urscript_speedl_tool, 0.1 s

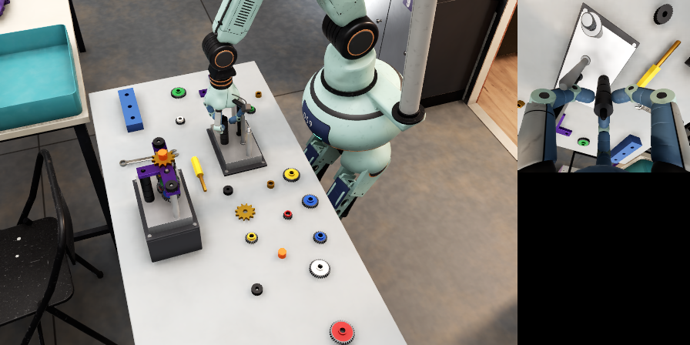R -93 1041 1111, 0 100 0, -95 0 -31, 28, tips 0 -22 132, 19 10 132, -19 11 132. Base. Camera 1147, 0 75 67, 100 -1 0

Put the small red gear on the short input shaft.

speedl(in_tool([0.000, 0.000, -0.109, 0.00, 0.00, 0.00]), a=5)
rq_move(202)
set_thumb([0.000, -0.014, 0.001])
set_index([0.000, 0.000, 0.000])
set_middle([0.000, 0.000, 0.000])
set_base([0.000, 0.000, 0.00])
